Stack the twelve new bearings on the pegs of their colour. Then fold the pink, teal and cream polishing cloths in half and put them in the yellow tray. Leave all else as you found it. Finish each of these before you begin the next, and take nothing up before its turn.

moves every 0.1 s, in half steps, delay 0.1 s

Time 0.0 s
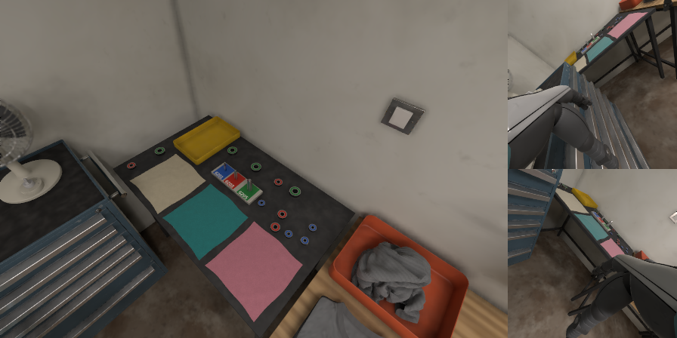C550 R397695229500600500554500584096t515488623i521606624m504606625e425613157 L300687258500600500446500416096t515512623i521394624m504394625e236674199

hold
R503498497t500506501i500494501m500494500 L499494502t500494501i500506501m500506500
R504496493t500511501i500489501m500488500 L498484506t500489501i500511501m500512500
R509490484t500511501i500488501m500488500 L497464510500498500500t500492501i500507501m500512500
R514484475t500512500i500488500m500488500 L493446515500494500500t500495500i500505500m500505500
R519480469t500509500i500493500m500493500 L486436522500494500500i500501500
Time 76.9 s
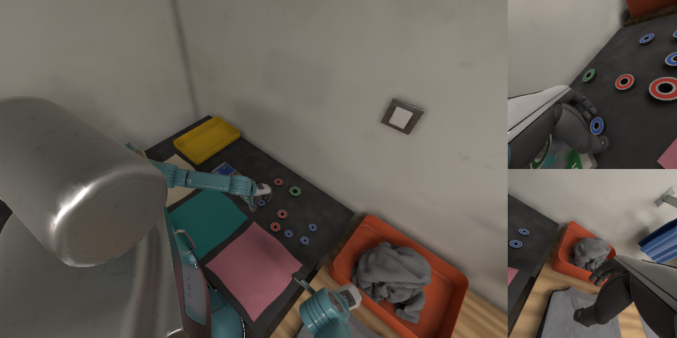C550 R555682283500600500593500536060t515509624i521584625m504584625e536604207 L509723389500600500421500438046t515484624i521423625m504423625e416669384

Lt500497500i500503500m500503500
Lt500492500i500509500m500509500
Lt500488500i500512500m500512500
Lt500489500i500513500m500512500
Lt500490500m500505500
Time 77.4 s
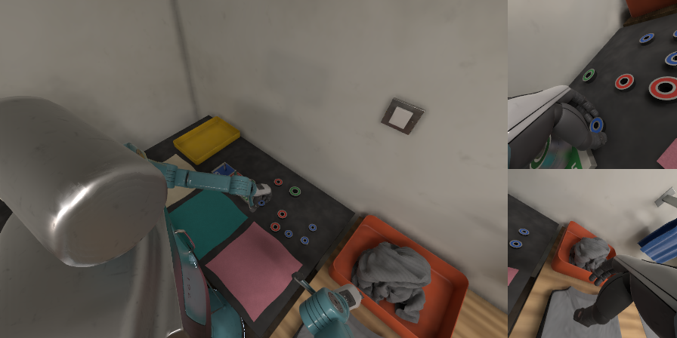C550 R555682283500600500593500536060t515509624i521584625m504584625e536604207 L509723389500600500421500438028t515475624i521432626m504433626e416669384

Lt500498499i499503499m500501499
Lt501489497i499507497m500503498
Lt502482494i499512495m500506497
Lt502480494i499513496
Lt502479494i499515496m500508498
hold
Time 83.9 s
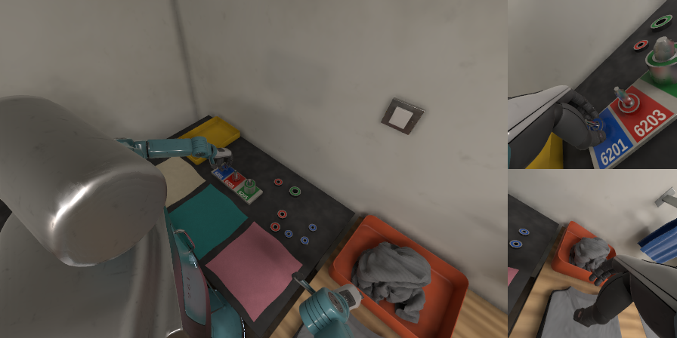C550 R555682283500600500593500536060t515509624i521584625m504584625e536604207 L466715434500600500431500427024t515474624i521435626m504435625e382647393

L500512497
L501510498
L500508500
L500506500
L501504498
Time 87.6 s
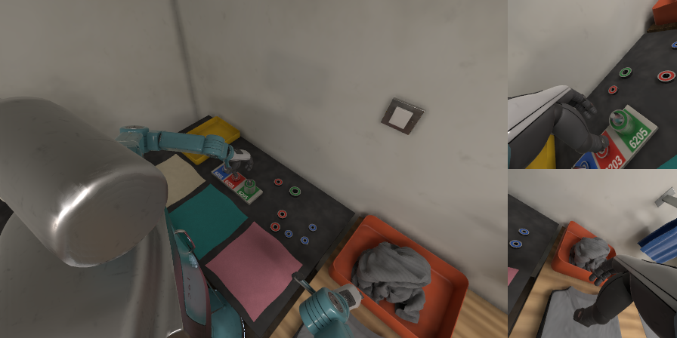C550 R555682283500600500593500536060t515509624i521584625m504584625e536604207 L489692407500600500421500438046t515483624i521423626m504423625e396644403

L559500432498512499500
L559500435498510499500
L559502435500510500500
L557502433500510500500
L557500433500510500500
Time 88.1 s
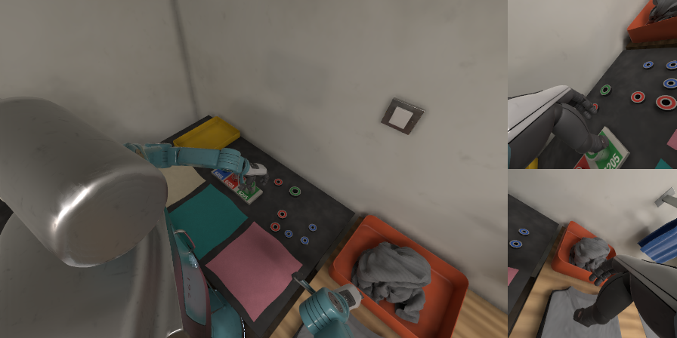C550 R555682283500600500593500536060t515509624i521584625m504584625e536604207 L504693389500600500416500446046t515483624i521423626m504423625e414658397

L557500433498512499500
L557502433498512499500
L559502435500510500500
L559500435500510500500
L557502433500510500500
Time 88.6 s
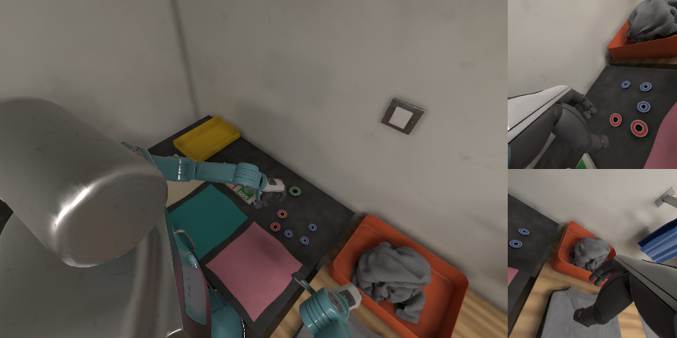C550 R555682283500600500593500536060t515509624i521584625m504584625e536604207 L519693371499600500411499455046t515483624i521423626m504423625e433666387

L556510435500512500500
L552522439500512497500e547504467
L539546455500508497500e525506471
L526568470
L512584486
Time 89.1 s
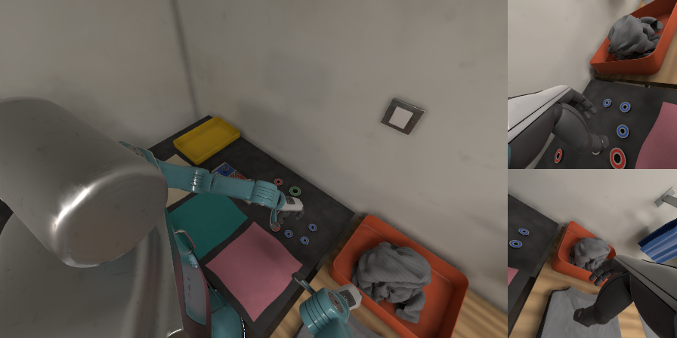C550 R555682283500600500593500536060t515509624i521584625m504584625e536604207 L533698355500600500407500464046t515483624i521423626m504423625e446668377

L503584497
L497566500
L497540500
L500520500
hold
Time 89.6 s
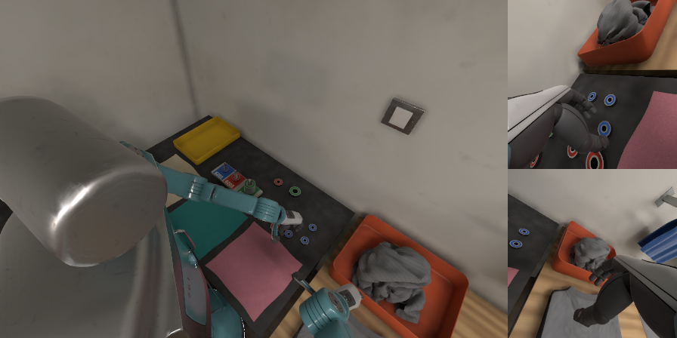C550 R555682283500600500593500536060t515509624i521584625m504584625e536604207 L534716353500600500407500464046t515483624i521423626m504423625e444672372

L500500500
hold
hold
L502506501
L503514500
L503518500
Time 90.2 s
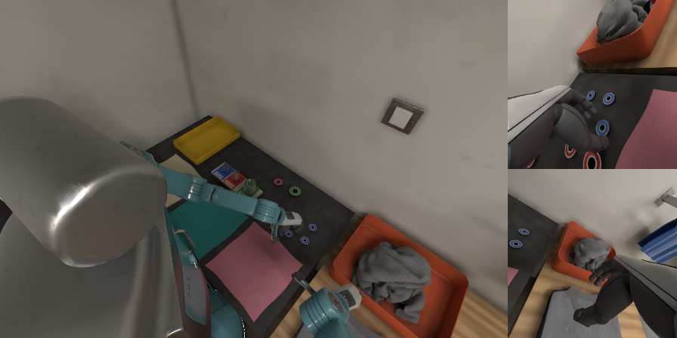C550 R555682283500600500593500536060t515509624i521584625m504584625e536604207 L535718353500600500407500464046t515483624i521423626m504423625e444672372

L500518500
L500518500
L500516500
L500512500
L500508500
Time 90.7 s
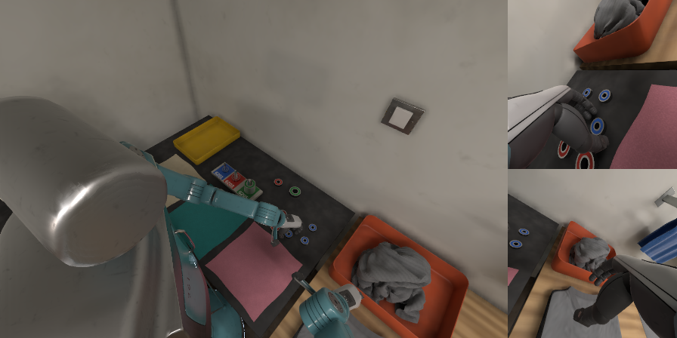C550 R555682283500600500593500536060t515509624i521584625m504584625e536604207 L535722353500600500407500464046t515483624i521423626m504423625e443673371

hold
hold
Lt500496500i500503500m500503500
Lt500491500i500509500m500508500
Lt500488500i500513500m500512500
Lt500489500i500513500m500512500
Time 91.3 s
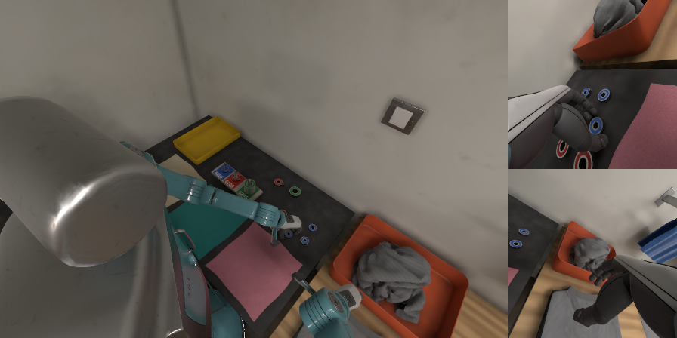C550 R555682283500600500593500536060t515509624i521584625m504584625e536604207 L535723353500600500407500464035t515478624i521428626m504428625e443673371

Lt500496500i500507499m500510500
Lt500497499m500501499
Lt501488496i499508497m501502498
Lt502479493i499511496m501504497
Lt501481495
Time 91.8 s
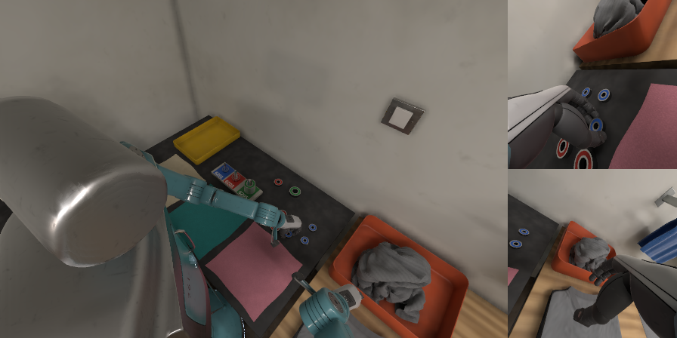C550 R555682283500600500593500536060t515509624i521584625m504584625e536604207 L535723353500600500407500464026t515475625i521435626m504434625e443673371

Lt501487497i500508498
Lm500505498
hold
Li499508498
hold
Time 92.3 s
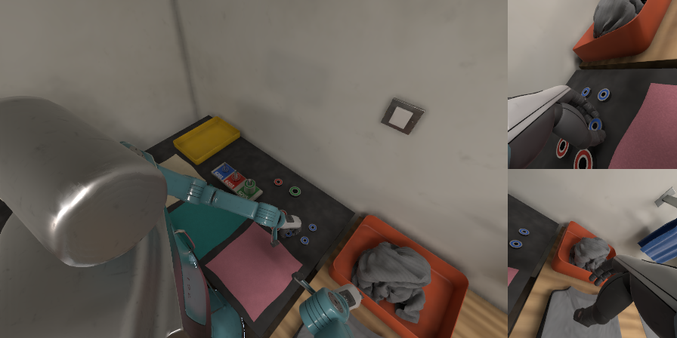C550 R555682283500600500593500536060t515509624i521584625m504584625e536604207 L535723353500600500407500464024t516473624i522435625m504433625e443673371

hold
hold
L500492500
L500484500
L500468500
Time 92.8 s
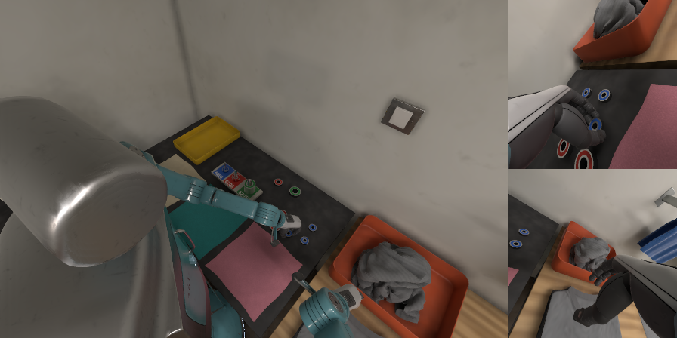C550 R555682283500600500593500536060t515509624i521584625m504584625e536604207 L535722353500600500407500464024t516473624i522435625m504433625e443673371

L500454500
L500436500e511486518
L500422500
L497416503t501486496
L492420509t501484495i499510497m500506498
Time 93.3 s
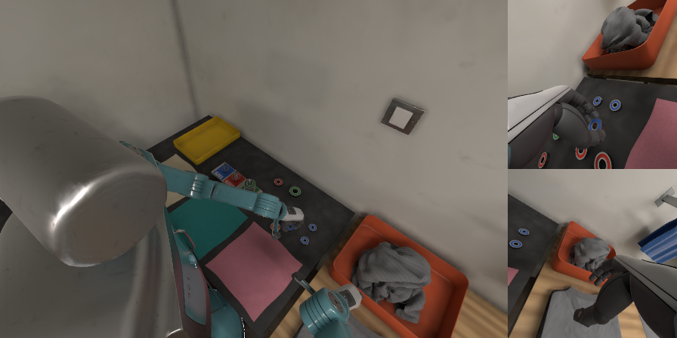C550 R555682283500600500593500536060t515509624i521584625m504584625e536604207 L535704353501600500407501464024t516473624i522435625m504433625e446670375

L477436527500496503500t501482495i499511497
L464454545499492502500t501481494i499512496m501507497
L452476556500490500500
L445492561500490500500
L444500562500490500500t500488497i499505499m500506498
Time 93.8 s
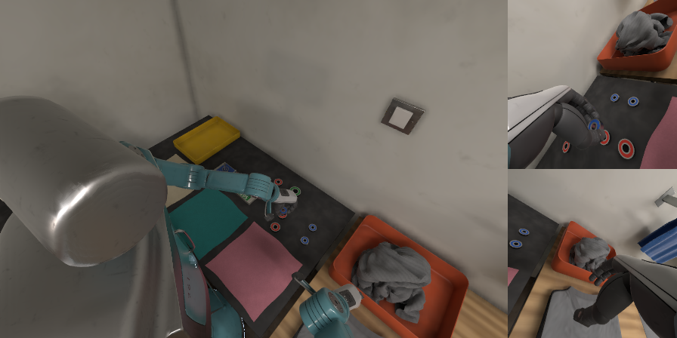C550 R555682283500600500593500536060t515509624i521584625m504584625e536604207 L526693363500600500409500459021t516471623i521439624m504432625e442667381

L445500564502490501500t500491498i500504499m500506499e441484541
L447500562500490503500t500497499i500503499m500503500
L448502561499490502500t499510504i501495502m500498502
L466502539500494500500i500493503m500496502
Lt500501501i500499501m500500501
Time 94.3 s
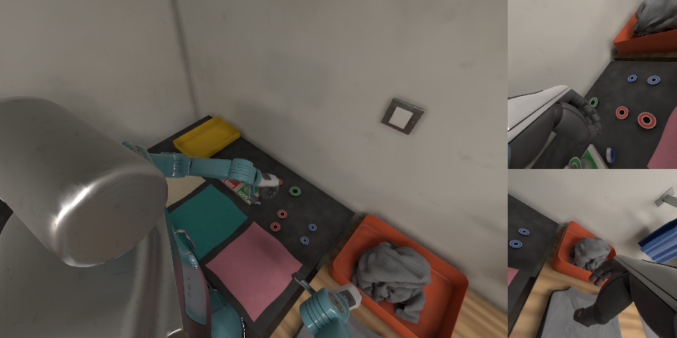C550 R555682283500600500593500536060t515509624i521584625m504584625e536604207 L512693379500600500413500451007t515462622i521443624m504439624e425664391

L499500502t500501501i500500501m500502501
Lt500496499i500502499m500501499
L500500500t500503501i500498501m500500501
Lt500499500i500501500m500501500
L500500500t501493498i500505499m500504499
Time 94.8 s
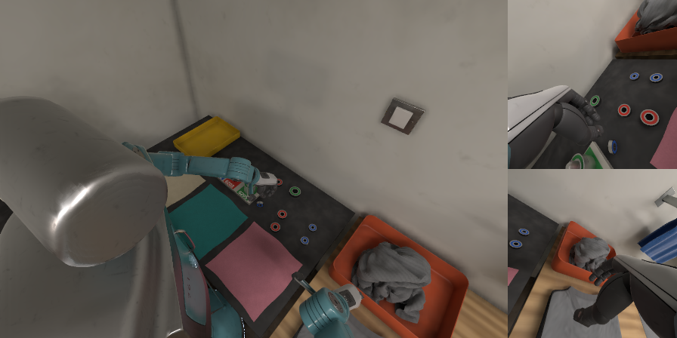C550 R555682283500600500593500536060t515509624i521584625m504584625e536604207 L512693380500600500413500451010t515465623i521441625m504439625e423663392

Lt501486495i499510496m500506497
Lt500503501i500498500m500500501
Li500495502
Lm500498501
Lm500499500
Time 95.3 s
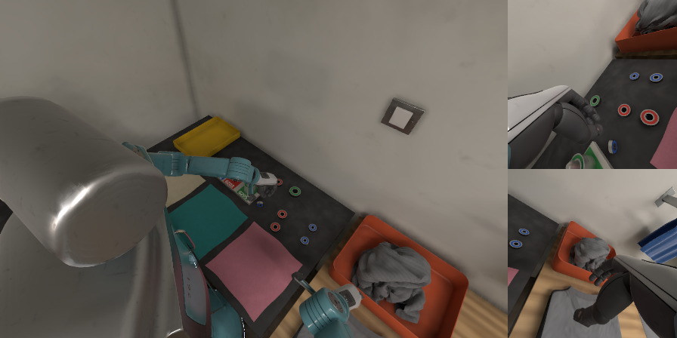C550 R555682283500600500593500536060t515509624i521584625m504584625e536604207 L512693380500600500413500451007t516464624i521442625m504441626e423663392

hold
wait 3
L500502500500496500500t500504500i500495500m500496500
L499502502500490500500t500510500i500490500m500490500
L496506502500480500500t500515500i500485500m500486500
L493508502500472500500t500514500i500486500m500486500
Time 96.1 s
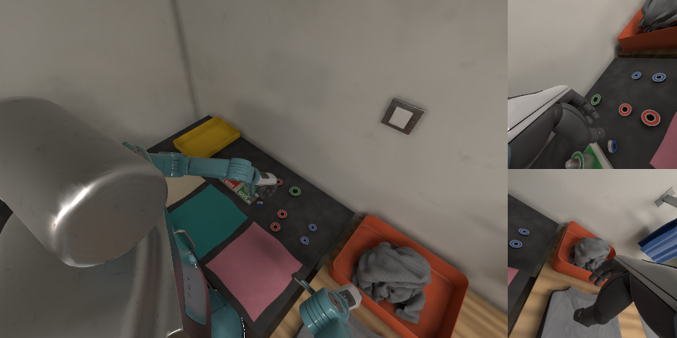C550 R555682283500600500593500536060t515509624i521584625m504584625e536604207 L511694380500600500416500446023t515472624i521434625m504434625e423663392

L493510502500468500500
L495510503500466500500
L495510503500466500500
L495508503500468500500
L495508503500468500500
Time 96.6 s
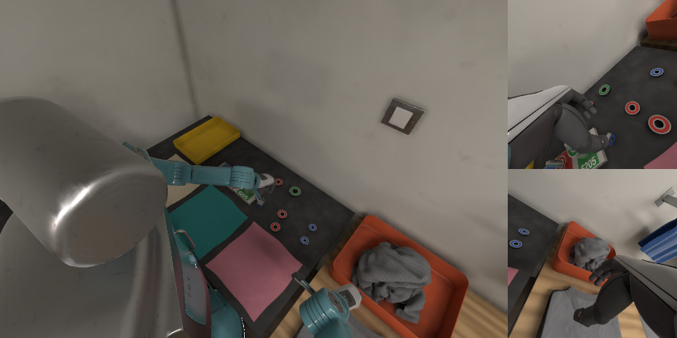C550 R555682283500600500593500536060t515509624i521584625m504584625e536604207 L510696381500600499435500424045t515483624i521423625m504423625e426668386

L495510503502468501500
L493510502502468501500
L494510500500466500500
L496510502500466500500
L497510503500468500500
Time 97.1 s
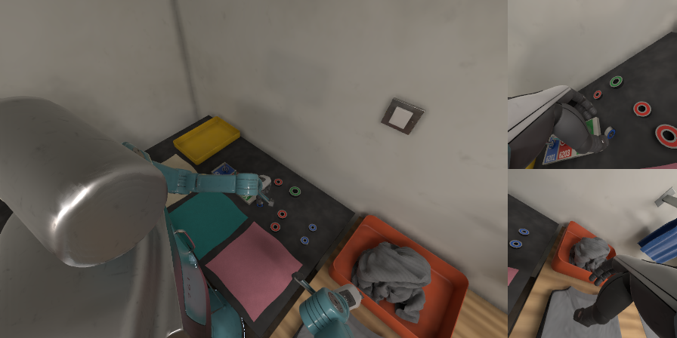C550 R555682283500600500593500536060t515509624i521584625m504584625e536604207 L508699382500600500462500408046t515483624i521423625m504422625e430672379

L496510502500468500500e520506483
L496514502502470501500
L495534503502478501500
L495554503500488500500
L496552502500494500500
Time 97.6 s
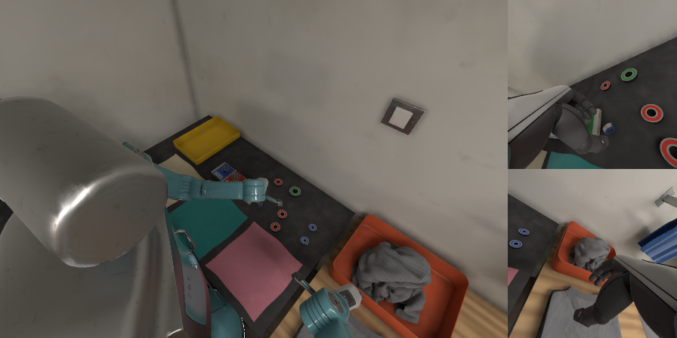C550 R555682283500600500593500536060t515509624i521584625m504584625e536604207 L507705382500600500486500401046t515483624i521423625m504422625e434674373

L497536500
L498518499
hold
hold
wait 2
L502510504
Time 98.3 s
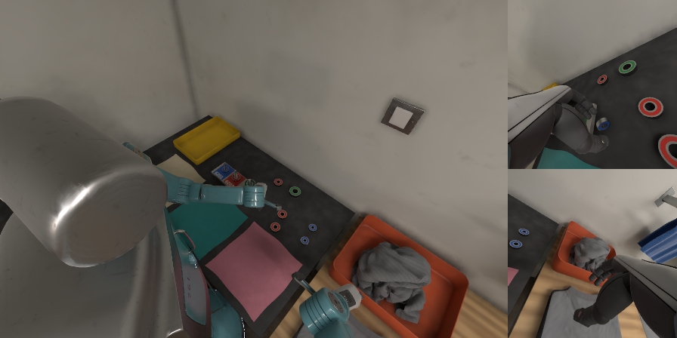C550 R555682283500600500593500536060t515509624i521584625m504584625e536604207 L507711382500600500487500401046t515483624i521423625m504422625e432676371

L503520508500498500500
L502524507
L500524503
L500522500
L500516497
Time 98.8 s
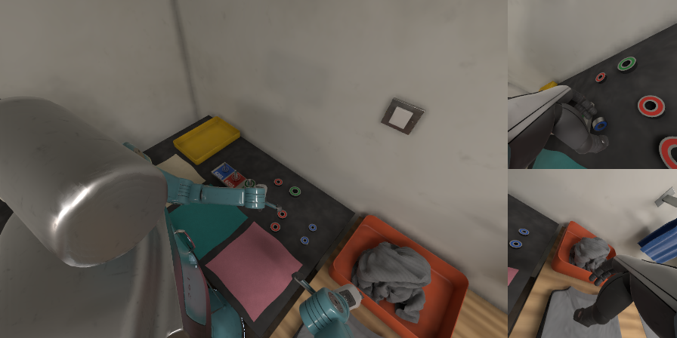C550 R555682283500600500593500536060t515509624i521584625m504584625e536604207 L507716384500600500488500401046t515483624i521423625m504422625e432676370

L500508494
L499504492
L498502490
L498500490
L501500490
